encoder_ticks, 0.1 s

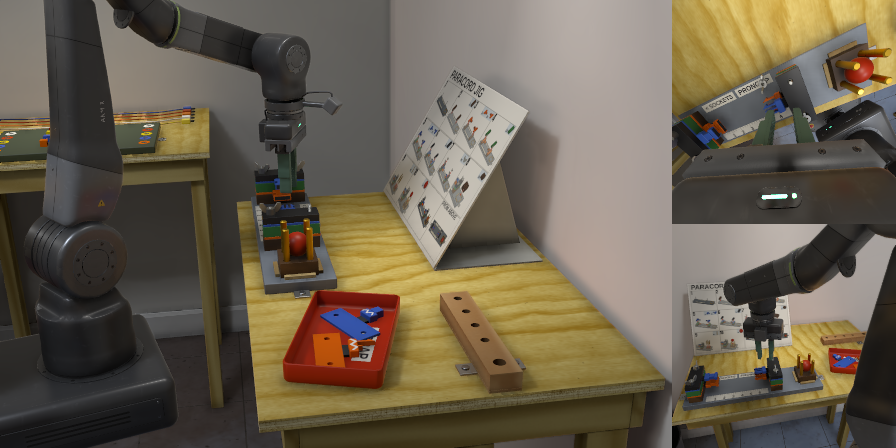R joints -22 15 95 0 69 57, 441 86 948, 0 0 -100, -57 -83 0, 26. Torso joints 338. Base. Camera -15 -1214 1395, 36 86 -36, 92 -40 -2
1794,2224,3132,2047,2838,2694,26,338,0,0,2048

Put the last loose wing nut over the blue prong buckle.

1795,2285,3071,2046,2838,2567,26,338,0,0,2048
